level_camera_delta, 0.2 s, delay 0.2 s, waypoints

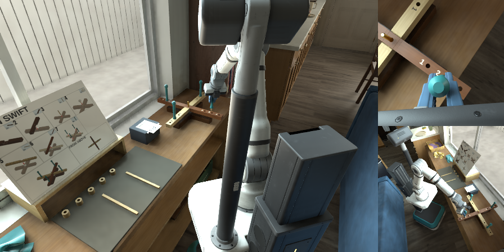R 124 621 1148, -8 91 41, 98 0 17, 13. Base. Camera 773, 0 57 82, 100 1 0

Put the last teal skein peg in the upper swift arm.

R502500503501500499487 B500500501
